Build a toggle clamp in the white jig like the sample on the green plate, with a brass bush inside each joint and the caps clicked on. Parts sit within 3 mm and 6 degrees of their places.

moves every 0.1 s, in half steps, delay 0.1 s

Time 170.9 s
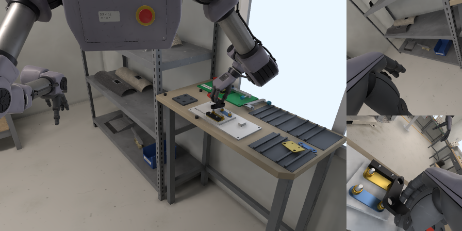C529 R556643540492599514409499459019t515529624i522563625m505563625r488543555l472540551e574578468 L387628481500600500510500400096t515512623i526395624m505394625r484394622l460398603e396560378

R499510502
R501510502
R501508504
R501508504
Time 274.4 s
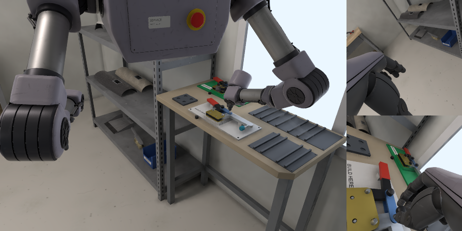C529 R565641521502599515515484598010t514534625i521558626m505558625r488542556l472540551e590573418 L406628440500600500535500406096t515512623i526395624m505394625r484394622l460398603e440560343

R500502498
hold
hold
R502502500502500498500
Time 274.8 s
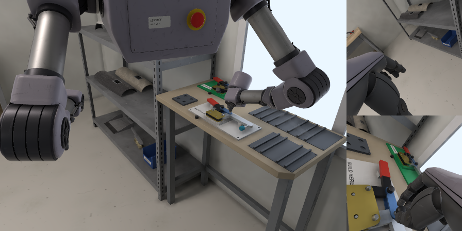C529 R565641520502599516516484597010t514534625i521558626m505558625r488542556l472540551e589572417 L406628440500600500535500406096t515512623i526395624m505394625r484394622l460398603e440560343

R502508500506502498500
R500512498508502496500
R498512498508500498500
R500512498506500498500
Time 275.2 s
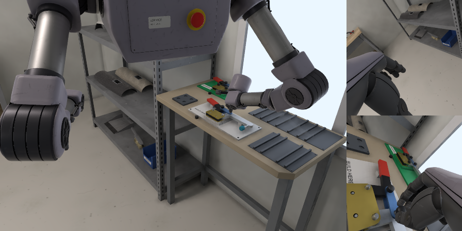C529 R565643520504598520516480597010t514534625i521558626m505558625r488542556l472540551e587573416 L406628440500600500535500406096t515512623i526395624m505394625r484394622l460398603e440560343

R502508502
R500504506
R500502508496500502500
R502502508492500502500
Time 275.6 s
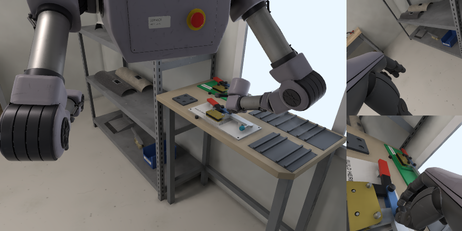C529 R565644521505598522516478596010t514534625i521558626m505558625r488542556l472540551e586574416 L406628440500600500535500406096t515512623i526395624m505394625r484394622l460398603e440560343

R502500506486500502500
R500502506480500502500
R500502504480500504500
R500502502484500502500t504521492m500490495r500501499l500501500
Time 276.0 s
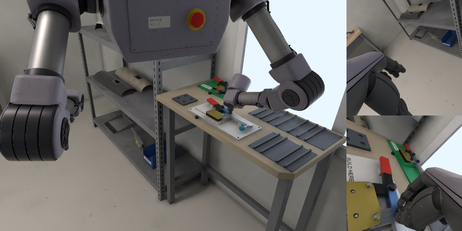C529 R565645522502599510517490598010t514534625i521558626m505558625r488542556l472540551e588575420 L406628440500600500535500406096t515512623i526395624m505394625r484394622l460398603e440560343

hold
R500502500496500500500
hold
R500500500500500500500
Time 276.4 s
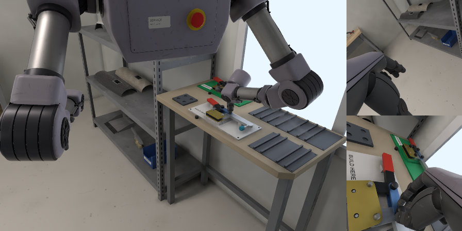C529 R565645522502600504517496599009t515533624i521558626m505558625r488543556l472540551e588576422 L406628440500600500535500406096t515512623i526395624m505394625r484394622l460398603e440560343

Rt503520493m500492496
Rt501510497i500494498m500496498
R500500500498500500500t500499500i500501500m500499500
R502498500496500502500m500501500
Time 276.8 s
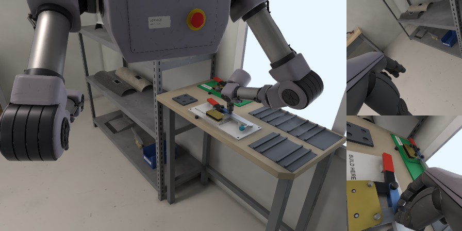C529 R565645522502600504517496599011t515533625i521558626m505558625r488543556l472540551e588576422 L406628440500600500535500406096t515512623i526395624m505394625r484394622l460398603e440560343

R502494502494500502500
R500492502494500502500t500500499i500501500m500501500
R498492502t500499500m500501500
R500494500498500500500t500495500i501505500m500505500r500499501l500500501
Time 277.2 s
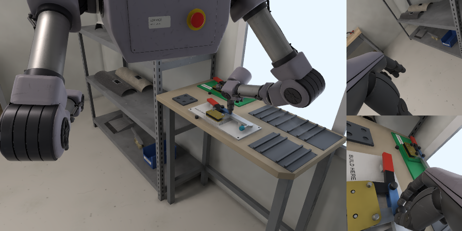C529 R565644522500600500517499599014t515531624i522560626m505560625r488543556l472540551e591575424 L406628440500600500535500406096t515512623i526395624m505394625r484394622l460398603e440560343

Ri501507499m500507500r500498505l500499504
Rt500498500i500505499m500504500r500497506l500499504
Rt500501500i500502500r500498506l500499504
Rt500502500r500499506l501498505
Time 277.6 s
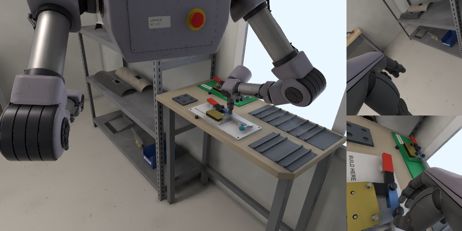C529 R565643522500600500517500599024t515527625i522566625m505565625r489541560l472540555e591575424 L406628440500600500535500406096t515512623i526395624m505394625r484394622l460398603e440560343

Rt500505500i500496500m500496500
Rt500506500i499493500m500495500
Rt500505500m500495500
Rt500505500i499494500m500495500
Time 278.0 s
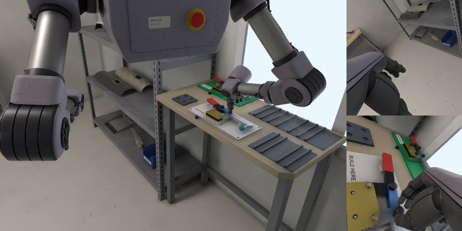C529 R565643522500600500517500599016t515532625i522563626m505562625r489540566l473537559e591575424 L406628440500600500535500406096t515512623i526395624m505394625r484394622l460398603e440560343

Rt500505500i499493500m500495500
Rt500505500i499493500m500495500
Rt500502500i500497499m500499500
Rt501508497i500495497m500497498r500500499l500500499
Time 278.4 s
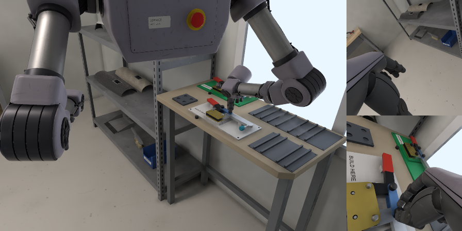C529 R565643522500600500517500599006t515535625i521556627m505557626r489540566l473537559e591575424 L406628440500600500535500406096t515512623i526395624m505394625r484394622l460398603e440560343

R500504498r500501498l500500498
R500508498t501510497i500494499m500494498
R500510500t500507498r500500498
R500514498r500500499
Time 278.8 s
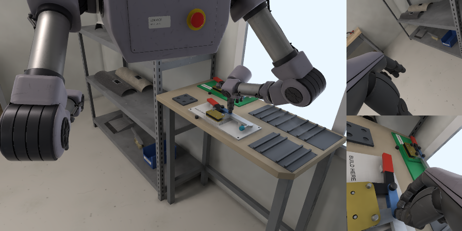C529 R565643522500600500517500599002t515538624i521554625m505557625r489541564l473537558e591575424 L406628440500600500535500406096t515512623i526395624m505394625r484394622l460398603e440560343

R500516496t501509498l500501499
R500520496t501510497i500495498r500500499
R500520496t501512497m500494498
R500522496t501508498i500497499m500495498l500500499
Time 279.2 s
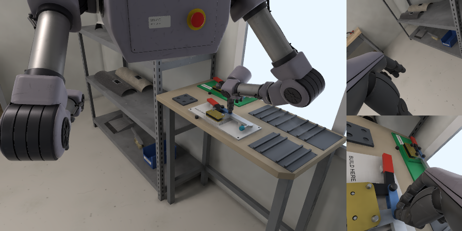C529 R565644522500600501516499599001t515538624i521552625m505556626r489541563l473538557e590575424 L406628440500600500535500406096t515512623i526395624m505394625r484394622l460398603e440560343

hold
hold
R500502494498498500500t501506498i500498499m500497499
R494484496498492500500t500502500i500499500m500499500
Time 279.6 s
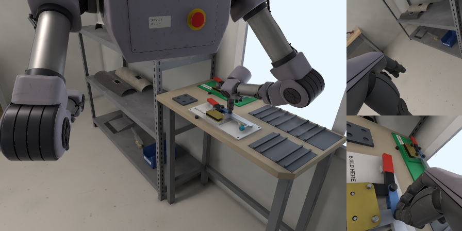C529 R565644522500600500516500599002t515538625i521552626m505556626r489540562l473538556e590575424 L406628440500600500535500406096t515512623i526395624m505394625r484394622l460398603e440560343

R476478502500480500500t500499500i500500499m500500499
R454476506502466500500i500501500m500500499
R436488506500450500500t500495500i501507500m500504500r500500502l500500502
R428496508500438500500t500493500i501510500m500507500r500500503l500500503
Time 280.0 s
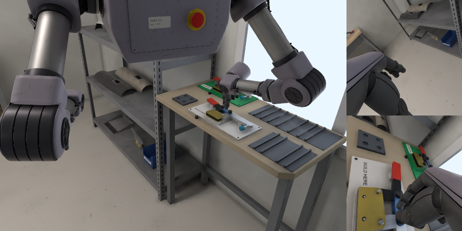C529 R559640522501600500498500600003t515537624i521553625m505556625r489540562l473538556e591575424 L406628440500600500535500406096t515512623i526395624m505394625r484394622l460398603e440560343

R424502510500430502500t500490500i501511500m500509500
R422506510498424502500t500490500i501511500m500509500
R424512510498426502500t500494500r500500501l500499501
R430514510500436502500
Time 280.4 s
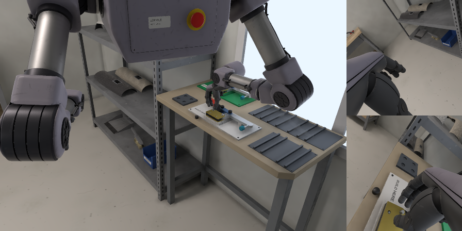C529 R541641524501600500444501583027t515526624i522568625m505567625r489540565l473538559e584582430 L406628440500600500535500406096t515512623i526395624m505394625r484394622l460398603e441560343

R440518506500450502500i500501500
R452518504498466502500
R472510502498480500500
R490504502
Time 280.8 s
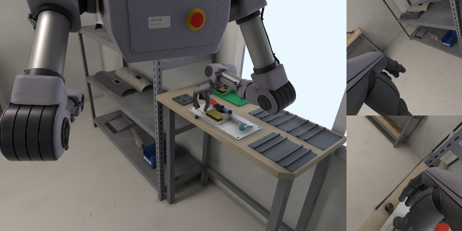C529 R531644526501600500423501564029t515525624i522569625m505568625r489540566l473537560e576588435 L406628440500600500535500406096t515512623i526395624m505394625r484394622l460398603e441560343

hold
hold
R488516500500500502500
R478532500
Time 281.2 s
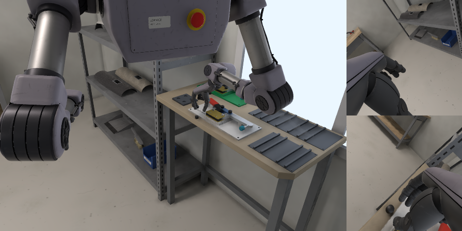C529 R530646526501600500423501564029t515525624i522569625m505568625r489540566l473537559e574589436 L406628440500600500535500406096t515512623i526395624m505394625r484394622l460398603e440560343

R480540500500500502500
R490538500
R498532500
R500524500
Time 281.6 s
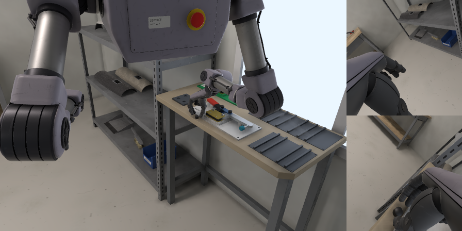C529 R527653526500600500423500564029t515525624i522569625m505568625r489540566l473537559e568591435 L406628440500600500535500406096t515512623i526395624m505394625r484394622l460398603e440560343

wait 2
R500502498
hold
Rt500502500i500499500m500498500
Rt500505500i500496500m500495500
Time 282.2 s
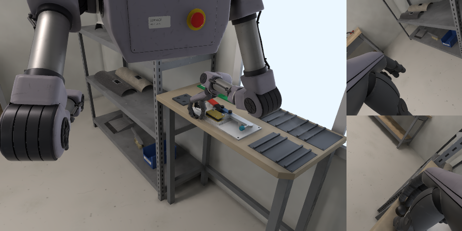C529 R527655526500600500423500564028t515525624i522568625m505568625r489540566l473537559e568591435 L406628440500600500535500406096t515512623i526395624m505394625r484394622l460398603e440560343

Rm500495500
Rt500505500i500496500m500495500
Rt500505500i500496500m500495500
Rt501505500i500496500m500495500
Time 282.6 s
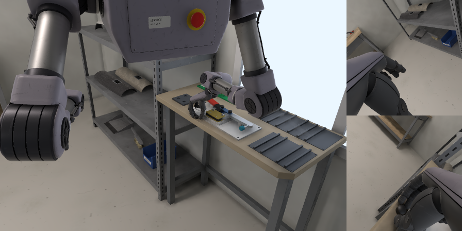C529 R527655525500600500423500564018t514529625i522563625m505561625r489540566l473537559e568591435 L406628440500600500535500406096t515512623i526395624m505394625r484394622l460398603e440560343

Rt501506500i500496500m500495500
Rt500507500i500495500m500495500
Rt500502499i500495500
Rt501507498i500499500m500498499
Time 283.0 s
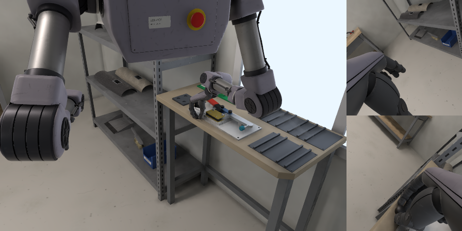C529 R527655526500600500423500564012t515531626i522559626m505557626r489540566l473537559e568591435 L406628440500600500535500406096t515512623i526395624m505394625r484394622l460398603e440560343

Rt502515495i500496498m500495497r500500498l500501498
Rt502523493i499493497m500492496r500500497l500500497
R500496500502500502500t502523492i499490496m500490495r500500497
R502468500502500504500t502521493r500500497l500500498
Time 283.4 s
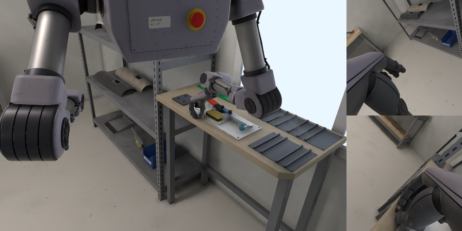C529 R527655526500600500423500564009t515534624i522560625m505557626r489540563l473537557e568591435 L406628440500600500535500406096t515512623i526395624m505394625r484394622l460398603e440560343

R508438500504500506500t502520493i499489496r500500497l500500498
R522428502506500506500r500500497l500500498
R536436502508500508500
R550462502508500510500r500501497l500501498
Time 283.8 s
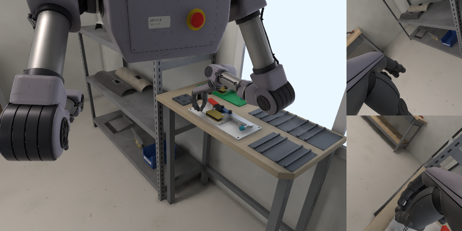C529 R530643526496600504423495564009t515534625i522560625m505556625r489540560l473537555e577587435 L406628440500600500535500406096t515512623i526395624m505394625r484394622l460398603e440560343

R564486502508500510500
R566502504506500510500
R558508504504500508500r500501498l500501498
R542508502504500504500
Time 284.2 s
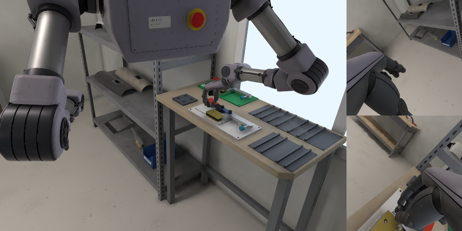C529 R543640527489599508424486563009t515534625i522560625m505556625r488541557l473538553e600572439 L406628440500600500535500406096t515512623i526395624m505394625r484394622l460398603e440560343

R528506502
R514504500
hold
hold
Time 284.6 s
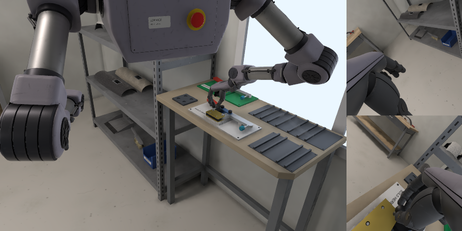C529 R548641527488599510424484563009t515534625i522560625m505556625r488542556l472539551e607565442 L406628440500600500535500406096t515512623i526395624m505394625r484394622l460398603e440560343

hold
R502504500502500504500
R502508500504500506500
R504512500504500508500
R504512500504500508500
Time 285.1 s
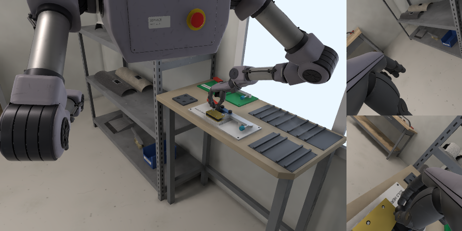C529 R548642527485598512424481563009t515534625i522560625m505556625r488542556l472539551e607565442 L406628440500600500535500406096t515512623i526395624m505394625r484394622l460398603e440560343

R504512502504500506500
R502510500504500504500
R496506502
R494504502500500500500
